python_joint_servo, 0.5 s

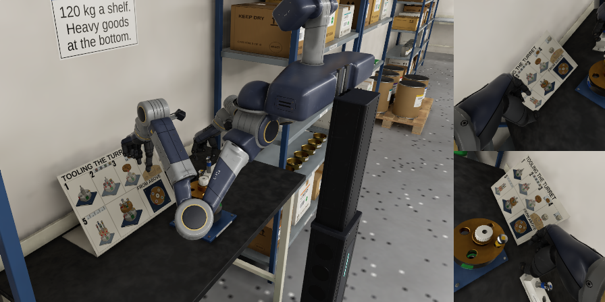R joints 33 55 -85 111 38 -74 33, 429 1 224, 0 0 -100, 78 62 0, 28, tips 16 17 125, 15 77 125, 6 43 71, -10 41 62, -22 39 56. L joints 83 57 -55 118 68 -96 2, 405 331 342, 0 0 -100, -97 26 0, 24, tips 15 -19 125, 15 -74 125, 6 -43 74, -10 -40 66, -21 -39 60. Torso joints 754. Base. Camera -391 1029 892, 51 -74 -44, -81 -58 2
right.servo_j([0.582, 0.959, -1.492, 1.936, 0.659, -1.288, 0.582])
right.gripper.move(0.028)
right.move_thumb(0.016, 0.017, 0.125)
right.move_index(0.015, 0.077, 0.125)
right.move_middle(0.006, 0.043, 0.071)
right.move_ring(-0.010, 0.041, 0.062)
right.move_little(-0.022, 0.039, 0.056)
left.servo_j([1.440, 0.995, -0.968, 2.063, 1.194, -1.668, 0.028])
left.gripper.move(0.024)
left.move_thumb(0.015, -0.019, 0.125)
left.move_index(0.015, -0.074, 0.125)
left.move_middle(0.006, -0.043, 0.074)
left.move_ring(-0.010, -0.040, 0.066)
left.move_little(-0.021, -0.039, 0.060)
torso.move(0.754)
base.move(0.000, 0.000, 0.000)

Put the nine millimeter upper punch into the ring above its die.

right.servo_j([0.863, 1.035, -1.488, 1.704, 1.144, -1.061, -0.157])
right.gripper.move(0.029)
right.move_thumb(0.016, 0.016, 0.125)
right.move_index(0.015, 0.078, 0.125)
right.move_middle(0.006, 0.043, 0.074)
right.move_ring(-0.010, 0.042, 0.065)
right.move_little(-0.021, 0.039, 0.059)
left.servo_j([1.440, 0.997, -0.967, 2.062, 1.195, -1.668, 0.029])
left.move_middle(0.006, -0.044, 0.073)
